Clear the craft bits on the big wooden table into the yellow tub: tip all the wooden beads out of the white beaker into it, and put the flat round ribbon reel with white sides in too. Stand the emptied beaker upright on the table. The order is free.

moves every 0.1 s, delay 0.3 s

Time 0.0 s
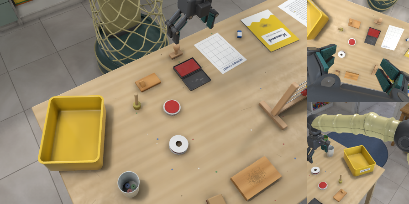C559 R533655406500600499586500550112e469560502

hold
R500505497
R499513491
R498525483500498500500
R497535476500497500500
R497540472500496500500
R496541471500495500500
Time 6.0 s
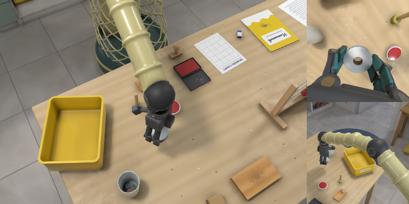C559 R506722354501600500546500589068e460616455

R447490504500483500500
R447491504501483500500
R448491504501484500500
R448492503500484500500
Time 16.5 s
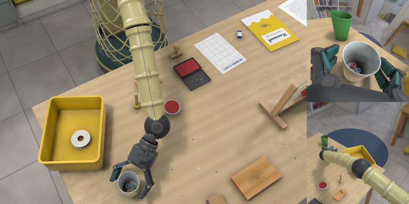C559 R484741311459553426413500549102e481650455

R500500500500500500460
R501500500500500500460
R501499500500500500460
R500499501500500500479
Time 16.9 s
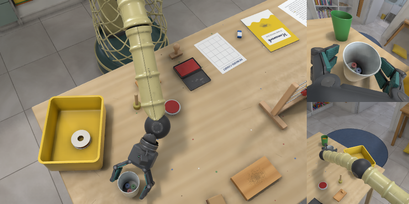C559 R484741311459553426413500549099e480650455

hold
hold
hold
hold
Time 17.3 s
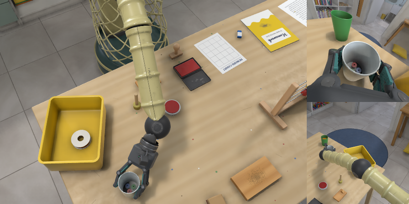C559 R484741311459553426413500549067e480650455

R500489500
R500476500
R500461502502501499500
R498453505505502498500
R494452510509503495500
R490457517513504492500e463448498
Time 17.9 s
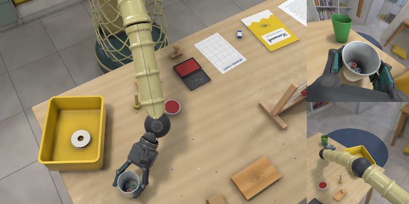C559 R484736311459553426413500549067e481646455

R485463524516504490500e455449498
R481469529516504489500
R478478534516504489500
R476484538516505489500
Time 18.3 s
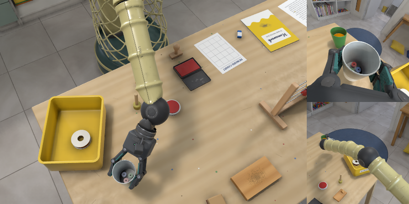C559 R481715316460566437415500553067e467620456

R474489540516505489500
R473492541516504489500
R474494540516504489500
R474494540516505489500
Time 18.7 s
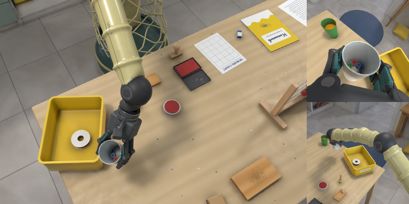C559 R471706331469584456419501558067e447602458

R474496540516505488500
R474498541515504488500e441492507
R473499541515504488500e441496508
R474501540514504488500e443500509
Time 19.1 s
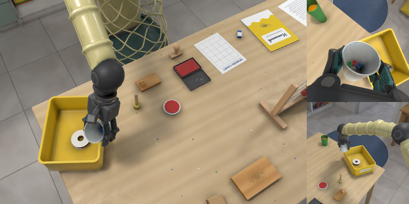C559 R459703348482596477423501564067e424593462

R476503538512504490500
R478504535510503492500
R483503527507502495500
R488503518
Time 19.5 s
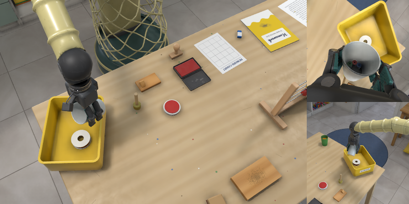C559 R447703365499600497427501568067e400591466

R494502509
R499501503501500500500
hold
hold
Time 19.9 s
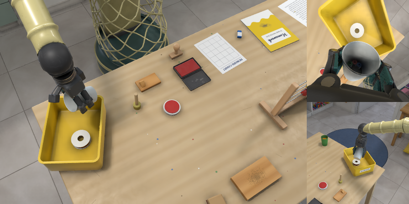C559 R441704375505600505429500570067e391590469

R500501501502500497500
R500503501505500495500
R500507501508500492500
R502510501511500489500
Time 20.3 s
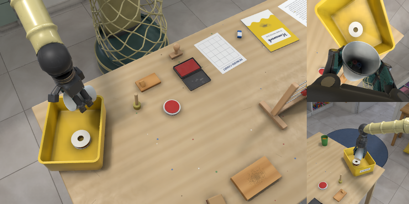C559 R441704376505600506429500570067e390592469

R501512501513500487500
R501513501513500487500
R501514501513500487500
R501514502513500487500
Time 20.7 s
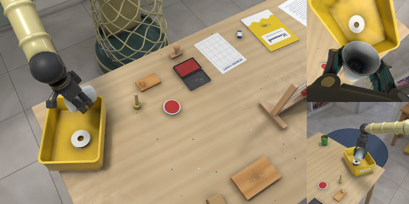C559 R441707376516597517428500570067e386599465

R501514501513501487500
R501513501513501487500
R501511501513500487500
R501508502512500487500
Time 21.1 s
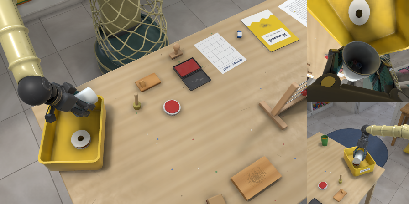C559 R441714376536585538428500570067e382619458

R501505502512500487500
R501502501513500488500
R501501501512500489500
R501500501510500490500
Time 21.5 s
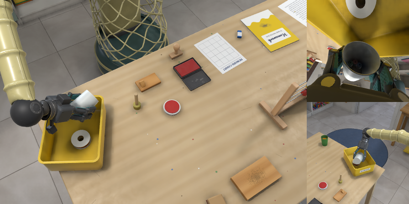C559 R441719376551568552429500570067e383633453

R501498502508500492500
R502498501505500495500
hold
hold
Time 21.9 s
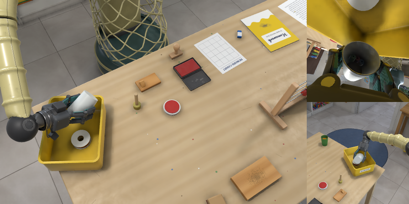C559 R441720377561549562428500570067e386644450

R500499502500500500500
R500499501
hold
hold
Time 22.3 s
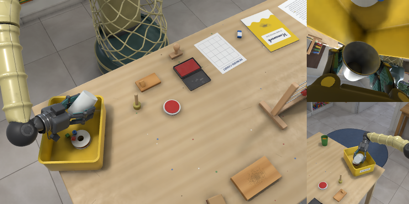C559 R442719377562546564428500570067e386646450

hold
hold
hold
hold
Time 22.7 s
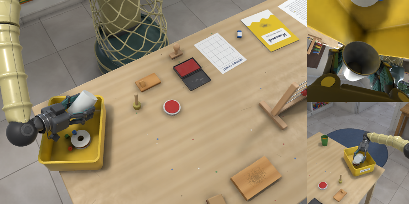C559 R441719377562546564428500570067e386646450

R501488501499500501500
R502477499497500503500
R505472494492500508500
R509472489489500511500
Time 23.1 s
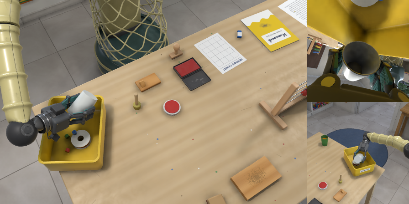C559 R441719377562546564428500570067e386646450

R513478485487500513500
R514486482486500514500
R515493480486500514500
R515498477486500513500
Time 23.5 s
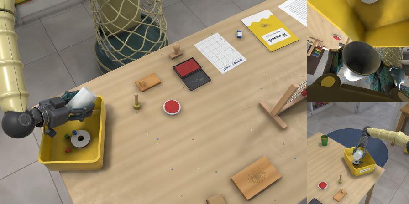C559 R444708373556560557429500570067e388632452

R514502476486500513500
R515504477486500514500
R516505478486500514500
R516504478486500514500
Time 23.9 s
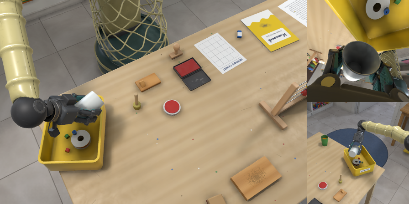C559 R450705363542580543428500570067e399624451

R515505478486501514500
R515505478486500513500
R515505478486500513500
R515504477485500514500
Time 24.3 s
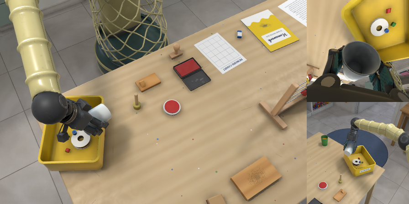C559 R457707353523594525428499570067e412619450

R515504477485500514500
R515504478486500514500
R515505478486500513500
R515506477486500513500
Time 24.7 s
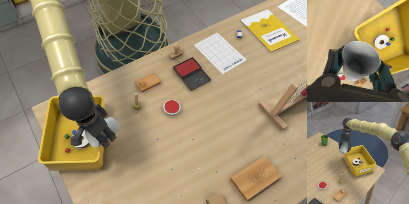C559 R463709344507600507428500570067e422617450

R515505477486500514500
R515505477486500514500
R514506478485500514500
R514506478485500514500
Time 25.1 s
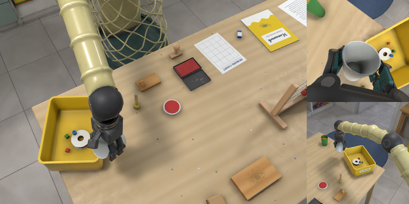C559 R470711333485598485428500570067e443618451

R514508479486500514500
R513512480486500514500
R512515481486500514500
R511517483486500514500
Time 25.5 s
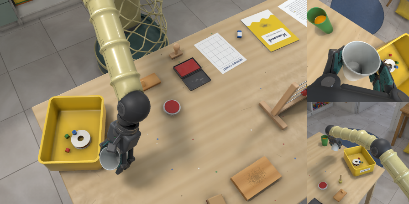C559 R476713323466587465428500570067e460627452

R509522485486500514500
R508526488486500513500
R506534491488500511500
R504539494491500508500
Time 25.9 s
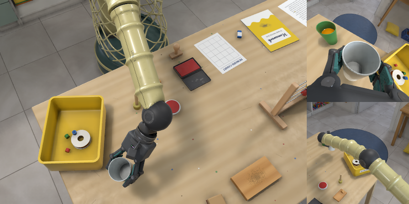C559 R481718316451572451429500570067e471639452

R502536497495500505500
R500527499
R499516501
R499509501
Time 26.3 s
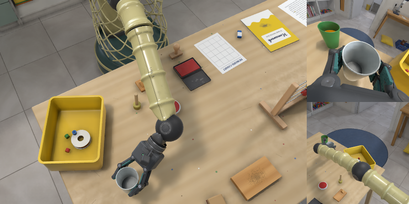C559 R484734311441554440429500570067e479667453

R500504501
hold
hold
hold
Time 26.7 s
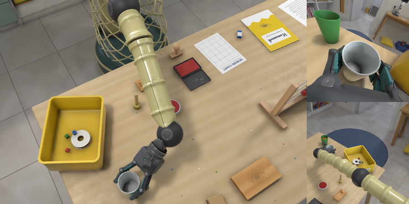C559 R484741311440553439429500570067e478674454

hold
hold
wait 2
R500499500500500500540
R500499500500500500540
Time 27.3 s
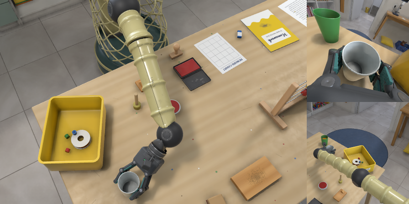C559 R484741311440553440429500570067e478673454

R500500500500500500540
R500500501500500500525
hold
hold
R502495502
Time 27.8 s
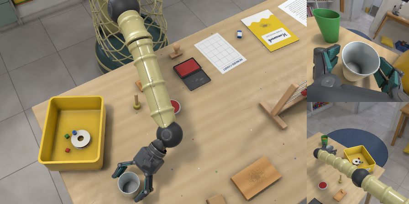C559 R484741311440553440429500570111e478674454

R506488505
R511476511
R515466516
R518459519
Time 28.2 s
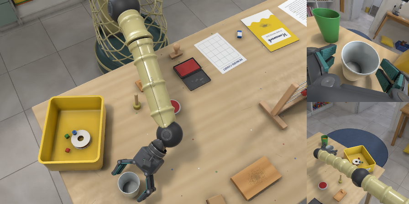C559 R484740312441553440429500570112e479669454

R519459520
R517461518e512456512
R516465516e507462512
R512472513
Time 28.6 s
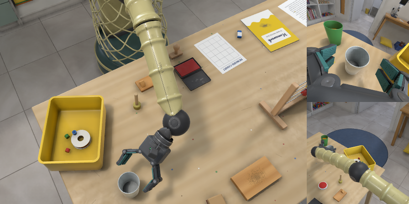C559 R490728317441553439428500570112e486651457

R509481509
R505489504
R502496502
hold
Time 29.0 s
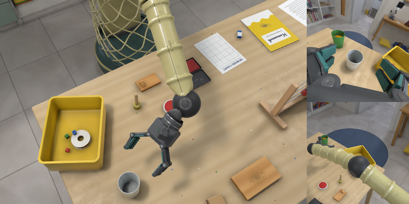C559 R496713324441553439428500570112e490634463

hold
hold
hold
hold
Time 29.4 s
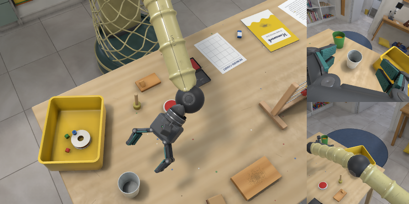C559 R498710326440553440429500570112e491631464

hold
hold
hold
hold
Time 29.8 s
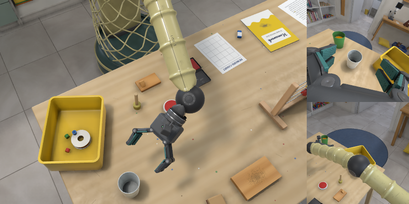C559 R498710325440553440429500570112e491632464

hold
hold
hold
hold
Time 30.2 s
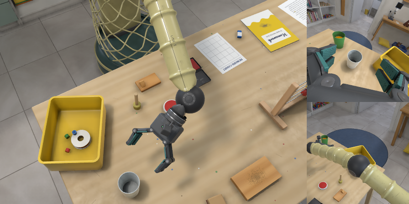C559 R498710326440553440429500570112e491632464

done
